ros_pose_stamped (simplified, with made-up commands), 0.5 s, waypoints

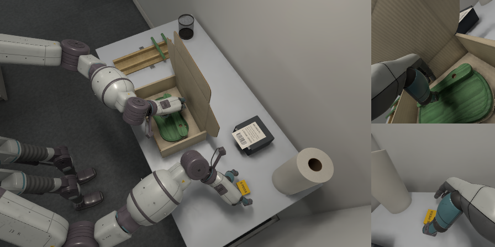R 844 -569 71, 64 -3 -77, -5 -100 0, 64, tips 22 1 153, 22 116 154, 8 55 93. L 747 -138 60, 23 26 -94, -97 1 -24, 38, tips 20 -28 153, 29 -85 155, 6 -87 154. Base. Camera 574 -627 992, 19 39 -90, 90 -43 0
right_pose: {position: {x: 0.8438, y: -0.5687, z: 0.0712}, orientation: {x: 0.940, y: -0.023, z: 0.340, w: 0.009}}
right_gripper: {position: 0.0641}
right_thumb: {thumb_x: 0.0219, thumb_y: 0.0005, thumb_z: 0.1528}
right_index: {index_x: 0.0217, index_y: 0.1155, index_z: 0.1543}
right_middle: {middle_x: 0.0085, middle_y: 0.0545, middle_z: 0.0926}
left_pose: {position: {x: 0.7474, y: -0.1383, z: 0.0597}, orientation: {x: -0.702, y: 0.689, z: 0.010, w: 0.179}}
left_gripper: {position: 0.0381}
left_thumb: {thumb_x: 0.0201, thumb_y: -0.0276, thumb_z: 0.1528}
left_index: {index_x: 0.0294, index_y: -0.0853, index_z: 0.1547}
left_middle: {middle_x: 0.0056, middle_y: -0.0870, middle_z: 0.1540}
base: {forward: 0.0000, left: 0.0000, turn_left: 0.000}

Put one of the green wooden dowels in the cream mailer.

right_pose: {position: {x: 0.8435, y: -0.5685, z: 0.0712}, orientation: {x: 0.940, y: -0.023, z: 0.339, w: 0.010}}
right_gripper: {position: 0.0642}
right_thumb: {thumb_x: 0.0218, thumb_y: 0.0012, thumb_z: 0.1536}
right_middle: {middle_x: 0.0085, middle_y: 0.0545, middle_z: 0.0925}
left_pose: {position: {x: 0.7316, y: -0.0184, z: 0.1485}, orientation: {x: -0.703, y: 0.672, z: -0.076, w: 0.220}}
left_gripper: {position: 0.0455}
left_thumb: {thumb_x: 0.0206, thumb_y: -0.0243, thumb_z: 0.1528}
left_index: {index_x: 0.0294, index_y: -0.0911, index_z: 0.1545}
left_middle: {middle_x: 0.0056, middle_y: -0.0898, middle_z: 0.1540}
